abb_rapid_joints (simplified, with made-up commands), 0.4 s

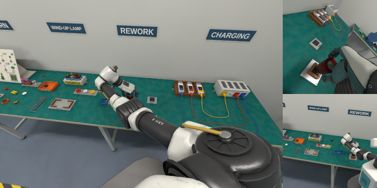R joints 52 -5 34 -33 -109 125, 550 -278 157, 0 0 -100, -57 -82 0, 64, tips 15 7 124, 23 86 125, 6 85 125, -10 40 61, -21 39 56. Torso joints 457. Base. Head -34 47. Camera 59 -47 758, 56 -37 -74, -55 -83 0
MoveAbsJ [52.5,-5.1,33.7,-33.1,-109.1,125.0], v10, fine, tool0;
g_MoveTo 63.6;
Set_thumb [15.2,6.9,124.2];
Set_index [23.4,86.1,125.4];
Set_middle [6.4,85.1,125.5];
Set_ring [-9.8,39.9,61.1];
Set_little [-21.3,39.2,55.5];
Set_torso [456.7];
Set_base [0.0,0.0,0.0];
Set_head [-33.7,47.5];

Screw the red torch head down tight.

MoveAbsJ [46.1,-6.0,44.8,-38.7,-106.3,110.9], v150, fine, tool0;
g_MoveTo 60.6;
Set_thumb [15.2,8.3,124.5];
Set_index [23.4,85.1,125.6];
Set_middle [6.4,84.6,125.8];
Set_ring [-10.0,40.2,64.2];
Set_little [-21.3,39.3,58.2];
Set_base [0.0,-0.3,0.0];
